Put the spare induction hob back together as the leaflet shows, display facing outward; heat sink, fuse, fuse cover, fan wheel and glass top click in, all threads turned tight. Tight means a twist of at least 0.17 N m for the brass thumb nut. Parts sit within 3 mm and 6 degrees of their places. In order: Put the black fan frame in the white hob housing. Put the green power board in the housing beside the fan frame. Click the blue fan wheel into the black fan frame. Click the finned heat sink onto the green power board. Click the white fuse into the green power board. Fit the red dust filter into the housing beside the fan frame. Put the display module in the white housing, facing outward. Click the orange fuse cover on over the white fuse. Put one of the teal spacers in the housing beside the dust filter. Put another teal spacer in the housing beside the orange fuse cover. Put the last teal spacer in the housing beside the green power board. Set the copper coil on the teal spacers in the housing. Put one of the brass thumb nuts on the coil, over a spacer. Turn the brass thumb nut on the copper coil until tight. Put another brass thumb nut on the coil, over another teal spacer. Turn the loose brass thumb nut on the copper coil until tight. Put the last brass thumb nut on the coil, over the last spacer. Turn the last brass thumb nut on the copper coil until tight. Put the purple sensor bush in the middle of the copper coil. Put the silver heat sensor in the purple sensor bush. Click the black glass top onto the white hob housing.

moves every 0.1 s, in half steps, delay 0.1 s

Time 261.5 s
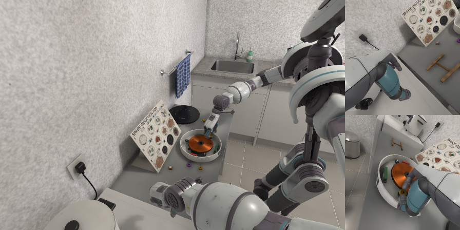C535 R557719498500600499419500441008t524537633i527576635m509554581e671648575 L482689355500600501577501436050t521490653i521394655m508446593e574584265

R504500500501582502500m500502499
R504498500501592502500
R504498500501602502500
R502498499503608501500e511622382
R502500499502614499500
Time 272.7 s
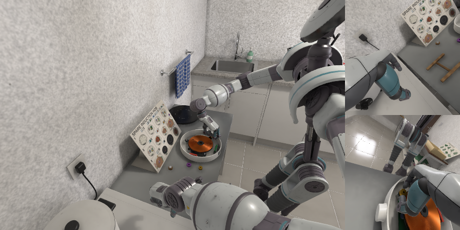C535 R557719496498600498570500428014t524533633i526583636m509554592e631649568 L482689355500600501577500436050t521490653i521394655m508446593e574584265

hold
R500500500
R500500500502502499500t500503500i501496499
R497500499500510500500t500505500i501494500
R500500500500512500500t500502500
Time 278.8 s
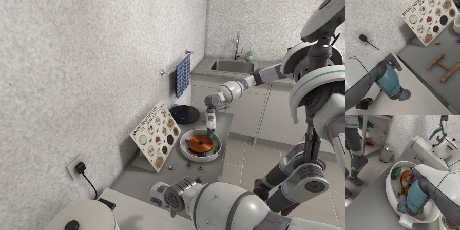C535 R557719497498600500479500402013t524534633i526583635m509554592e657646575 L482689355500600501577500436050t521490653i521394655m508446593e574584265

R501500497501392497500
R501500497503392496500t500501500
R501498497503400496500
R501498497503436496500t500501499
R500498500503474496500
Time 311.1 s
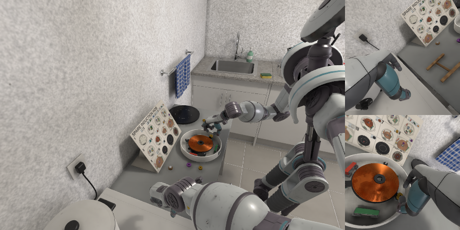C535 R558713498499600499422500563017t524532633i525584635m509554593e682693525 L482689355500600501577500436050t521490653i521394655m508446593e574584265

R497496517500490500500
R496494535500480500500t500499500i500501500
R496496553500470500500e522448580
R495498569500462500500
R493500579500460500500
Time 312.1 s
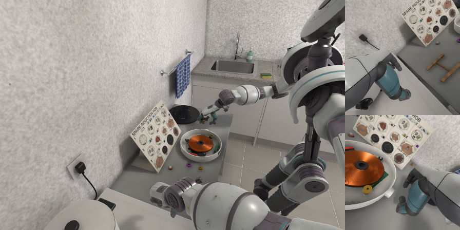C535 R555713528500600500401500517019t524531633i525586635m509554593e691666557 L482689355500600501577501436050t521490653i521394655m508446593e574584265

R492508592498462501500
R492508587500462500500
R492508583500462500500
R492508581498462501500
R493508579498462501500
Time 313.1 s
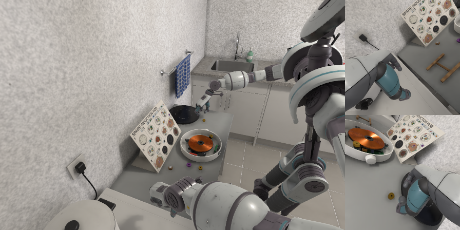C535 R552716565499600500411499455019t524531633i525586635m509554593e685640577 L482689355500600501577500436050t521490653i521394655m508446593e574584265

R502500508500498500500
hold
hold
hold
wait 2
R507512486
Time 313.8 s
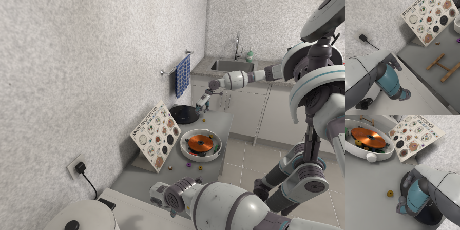C535 R552717567499600500412499453019t524531633i525586635m509554593e684640577 L482689355500600501577500436050t521490653i521394655m508446593e574584265

R513524472500498500500
R515538466
R513542472
R508546483
R504542494501500497500
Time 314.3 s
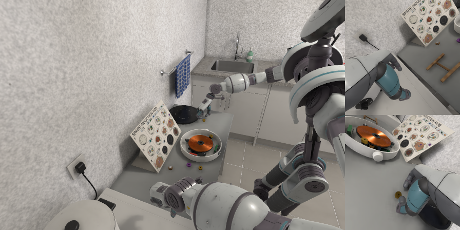C535 R555724561499600500412499452019t524531633i525586635m509554593e686643576 L482689355500600501577500436050t521490653i521394655m508446593e574584265

R502532499
R500520500500500500500
R500510500
R500504500
hold
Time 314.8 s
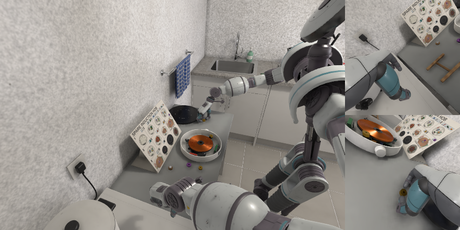C535 R555730560500600500412500452019t524531633i525586635m509554593e685646574 L482689355500600501577500436050t521490653i521394655m508446593e574584265

hold
Rt500502500i500498500
Rt500505500i500495500
hold
Ri501495500
Ri501495500
Rt500501500i501495500
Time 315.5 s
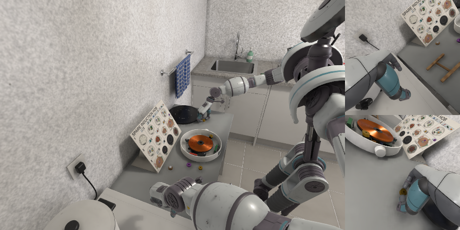C535 R555730560500600500412500452012t524535633i526581635m509554593e685646574 L482689355500600501577500436050t521490653i521394655m508446593e574584265

Ri499500500
Rt500500499i500499499m500500499
Rt501502498i501497498m500500496
hold
Rt500504499i500496499m500500496
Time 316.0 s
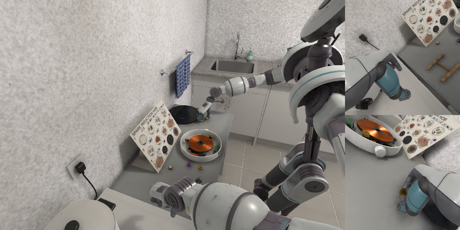C535 R555730560500600500412500452010t524535633i526578635m509554591e685646574 L482689355500600501577500436050t521490653i521394655m508446593e574584265

Ri500496499m500500496
Rm500500496
Ri501496499m500500496
Rt501504499m500500496
hold
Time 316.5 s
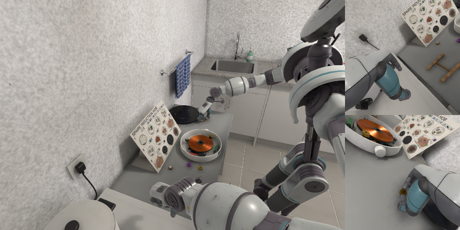C535 R555730560500600500412500452009t524536633i526577635m509554585e685646574 L482689355500600501577501436050t521490653i521394655m508446593e574584265

R500498500m500500496
R500494500
R500486500
R500478500m500501499
R500468500
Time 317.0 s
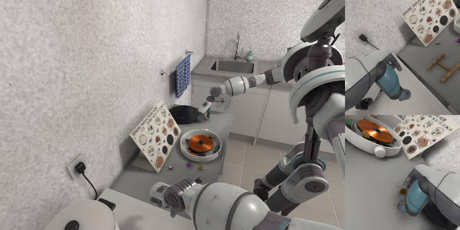C535 R555729560500600500412500452009t524536633i527576635m509554580e685646574 L482689355500600501577500436050t521490653i521394655m508446593e574584265

R499460498
R494458492
R489464481
R477474460500498500500
R463484440500496500500
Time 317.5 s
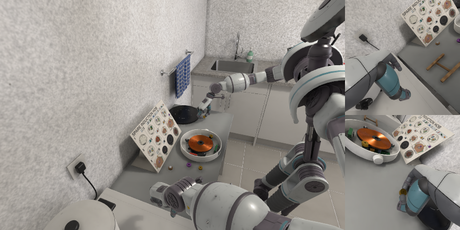C535 R554720559500600500412500452009t524536633i527576635m509555579e685642576 L482689355500600501577501436050t521490653i521394655m508446593e574584265

R449486420500496500500
R441484413500496500500
R440480409500496500500
R440482409500496500500
R441482406500496500500
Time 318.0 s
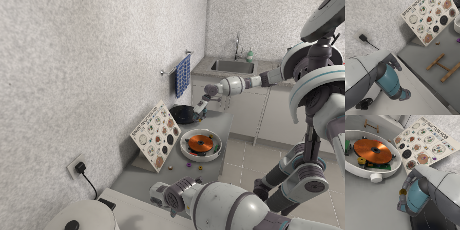C535 R542716539500600500414501450009t524536633i527576635m509555579e674652572 L482689355500600501577500436050t521490653i521394655m508446593e574584265

R442484404498494501500
R444486405
R448490403500496500500
R450492402500496500500
R450492407501496502500
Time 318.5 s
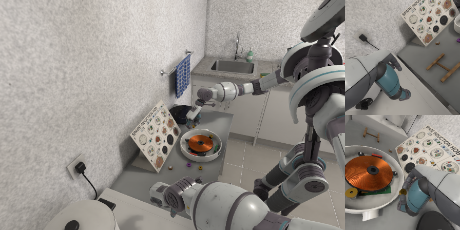C535 R527712515501600500416501446009t524536633i527576635m509555579e655663564 L482689355500600501577500436050t521490653i521394655m508446593e574584265

R453494418501496502500
R460498433
R468504451498498501500
R476510467498498501500
R487516482
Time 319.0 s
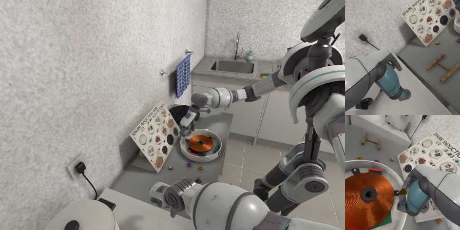C535 R516712496501600500417501444009t524536633i527576635m509555579e640670554 L482689355500600501577500436050t521490653i521394655m508446593e574584265

R495520494
R502514499
hold
hold
R500500500
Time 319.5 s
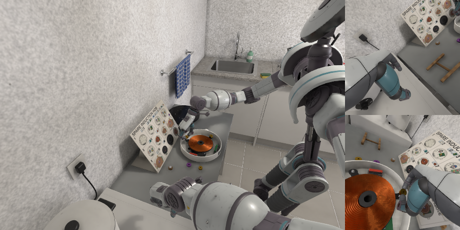C535 R514715493500600500418500443009t524536633i527576635m509555579e639672552 L482689355500600501577500436050t521490653i521394655m508446593e574584265

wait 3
R500502500502500499500
R501506502
R502510504504500498500
R502512504
R501508502
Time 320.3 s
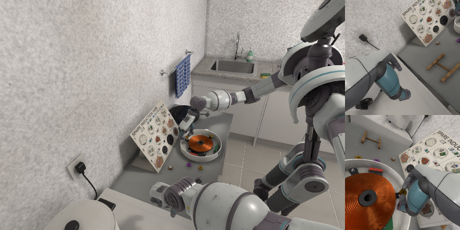C535 R514716494501600501418501443009t524536633i527576635m509555579e639672552 L482689355500600501577500436050t521490653i521394655m508446593e574584265

R501506502
R500504500
R500504500
R500504500
hold
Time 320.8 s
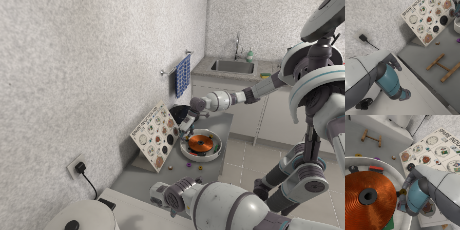C535 R514718494501600502418502443009t524536633i527576635m509555579e639672552 L482689355500600501577500436050t521490653i521394655m508446593e574584265

R500504500
hold
R500506500
R500508500
R500510500
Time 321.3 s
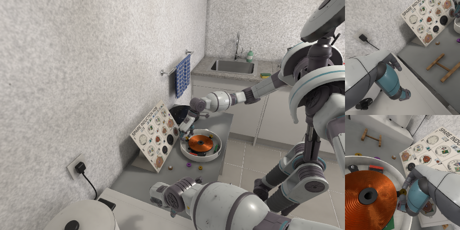C535 R514719494501600502418502443009t524536633i527576635m509555579e639672551 L482689355500600501577500436050t521490653i521394655m508446593e574584265

R500500500
hold
hold
hold
hold
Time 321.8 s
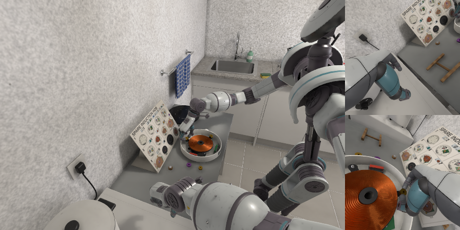C535 R514719494501600502418502443009t524536633i527576635m509555579e639672551 L482689355500600501577500436050t521490653i521394655m508446593e574584265

hold
R500500500t501504499
R500498500t501502499i500498499
Rt500499500i500501500
hold
Rt500499500i500501500
R500500500t500499500i500501500
R500504500499504503500t500498500i500502500
R502508499497508504500t500495500i500504500
R502508499t500496500
R500502500501504502500t500499500i499504500m500499505
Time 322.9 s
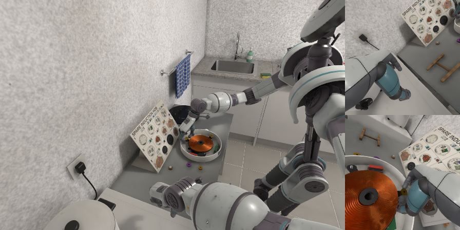C535 R515720494500600500416500446016t524531633i527580635m509555579e640673551 L482689355500600501577500436050t521490653i521394655m508446593e574584265

Rt500502500
R500502500500500500500i499503500
Ri499503500
Ri499503500
R498502501500502500500t500502500i499500500m499500509
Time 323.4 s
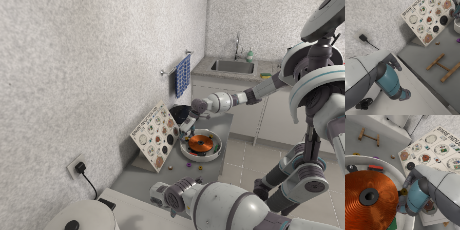C535 R515720494499600500416499447016t524532633i526583635m509554584e641673551 L482689355500600501577501436050t521490653i521394655m508446593e574584265

R498502501500508500500t500505500i500496501
R498502501500512500500
Ri501496500
R500502500502504499500t500498500i501495500
Ri501495500
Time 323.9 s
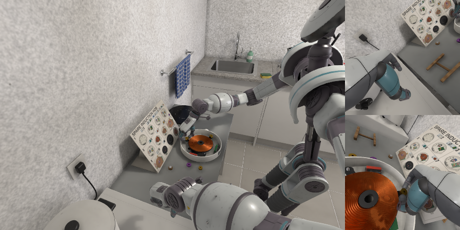C535 R515720494499600500413499451010t524536633i526579635m508554593e642675550 L482689355500600501577501436050t521490653i521394655m508446593e574584265

R499502498499508498500t500499500i499500500
R502502499499538498500t500503499i500499499m501500498
R503502501500574500500t500505498i500497498m501499496
R502502504501596502500
R501502506501604502500t501506498i500495498m500500496
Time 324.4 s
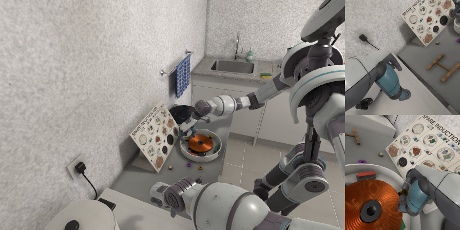C535 R515720493499600500401499483008t524536633i527576635m509554590e645680544 L482689355500600501577501436050t521490653i521394655m508446593e574584265

R501502506502606499500t501505499m500500496
R502502504502606499500m500500496
R504502503504606498500i501494497m500500496e460550367
R504502503503606496500t500505499m500500496
R504502500501604497500i501493497m500500496e433524372
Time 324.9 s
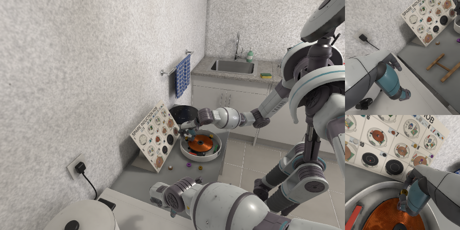C535 R516720494498600499427499568007t524537633i526576636m509554583e644697514 L482689355500600501577501436050t521490653i521394655m508446593e574584265

R505502497501600497500
R505502496503568496500m500501498
R503502496503530496500
R504502498
Rm500501499
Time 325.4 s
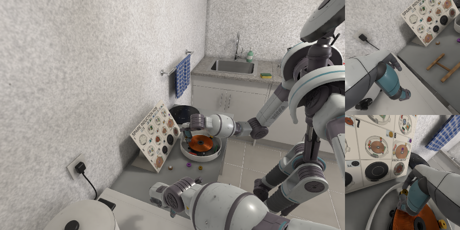C535 R516720494499600500476500597007t524538633i526577636m509555580e632700490 L481690355500600501577500436050t521490653i521394655m508446593e574584265

Ri501494497
Rt500501500i501498499
R504498498t499500500i500501500m500499501
Rt500499500
R502500499
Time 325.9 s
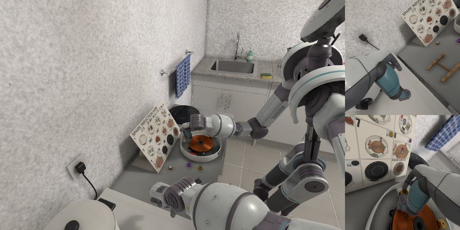C535 R516720494499600501476499597008t524538633i526579636m509555579e632700490 L482689355500600501577500436050t521490653i521394655m508446593e574584265

Rt500498500i500500499
Rt500496500i500502499
R500500500500504500500t500494500i499506499m500500503
R498502501t500496500m500500507
R496502502500468500500t500499500m500500507e521498541
R496502502500424500500i500499500m500500508
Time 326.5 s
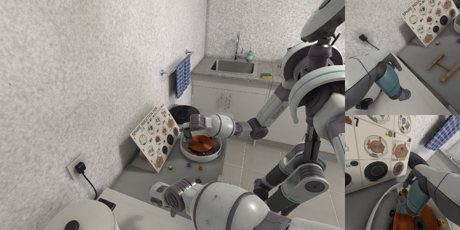C535 R516720494500600500478499597017t524532633i525584635m509554583e631700489 L482689355500600501577501436050t521490653i521394655m508446593e574584265

R500502504500398500500i500499500m500500506e569484629
R499504503499390498500
R497504504497388499500m500500502
R496506500497390499500e540444642
R496506500496390500500
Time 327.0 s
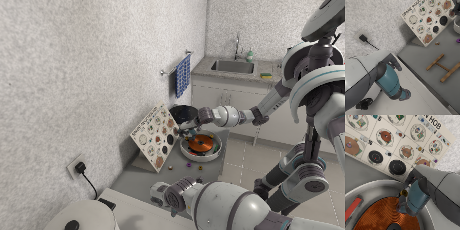C535 R515720495500600503409499541015t524533633i526582634m509554592e644695518 L482689355500600501577501436050t521490653i521394655m508446593e574584265

R497508499495390498500i499503502
R498506501495396498500
R496506502496402497500
R496506500496404495500i500503502e453432564
R496506500497404495500i500502501
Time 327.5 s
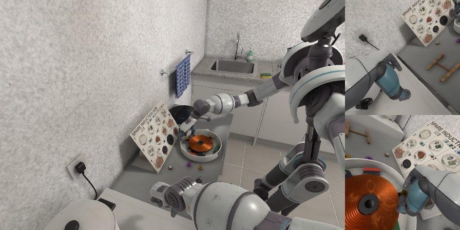C535 R515720494498600503412500452017t525532633i525584635m509554592e643676549 L482689355500600501577500436050t521490653i521394655m508446593e574584265

R496508500497404495500t499501500i500501501
R495502498498404496500
R496498497498400496500i500498499e409472485
R498498496498396496500t499502500
R499498494499392494500
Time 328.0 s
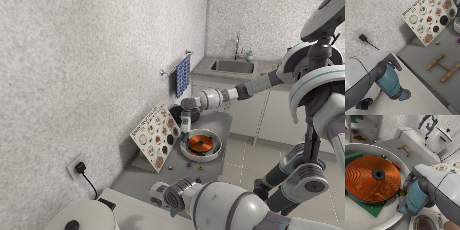C535 R514720494498600502470501405017t524532634i525585636m509554592e625665554 L482689355500600501577500436050t521490653i521394655m508446593e574584265

R498502496502390495500t498501500
R496504497500398496500
R499506498499436494500t497500499
R504508498
R503508501
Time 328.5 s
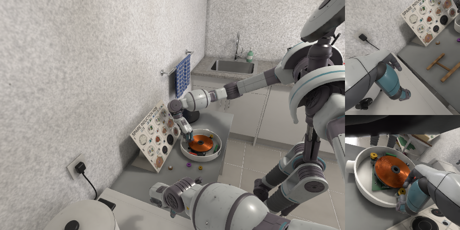C535 R514719493498600501551502414013t526535632i526583635m509554592e603657546 L481690355500600501577500436050t521490653i521394655m508446593e574584265

R501508502499498498500t497498501
R498508501499500498500t499498501i500499500
R497508499499506498500t500498501i500496501
R497508499499510498500
R500508500500508500500i501496500
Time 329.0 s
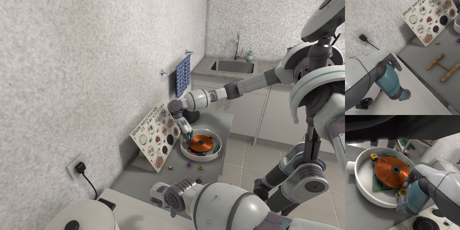C535 R514719493499600501549501413013t524534632i526580635m509554592e602657545 L482689355500600501577501436050t521490653i521394655m508446593e574584265

Ri501495500
hold
R499508503497510499500i500496501
R497508504497546499500i499500500
R498508505498584501500t501502500i500499499m500500499e577526532
